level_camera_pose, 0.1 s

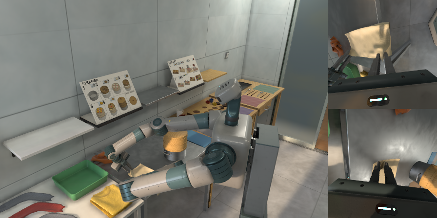R -218 1096 1444, 37 82 43, 53 -57 64, 16. L -16 1097 1284, -44 82 37, 63 57 -52, 16. Base. Camera 1126, 1 40 92, 100 -1 0
R445774611537582543553443564016 L496774571456582537563557448016 B500500500

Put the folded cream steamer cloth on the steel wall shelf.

L496774571456582537563558448016
